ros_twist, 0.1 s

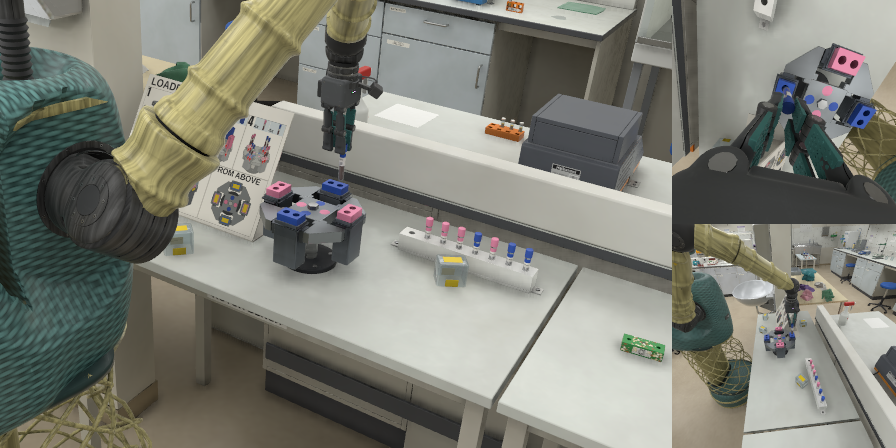R 695 -92 248, 0 0 -100, -98 -21 0, 15. Base. Camera -518 -1110 881, 68 56 -46, 66 -74 7

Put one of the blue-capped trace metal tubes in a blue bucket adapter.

twist: {linear: {x: 0.012, y: 0.002, z: -0.015}, angular: {x: 0.00, y: 0.00, z: 0.00}}
gripper: {position: 0.009}
cmd_vel: {linear: {x: 0.000, y: 0.000}, angular: {z: 0.00}}
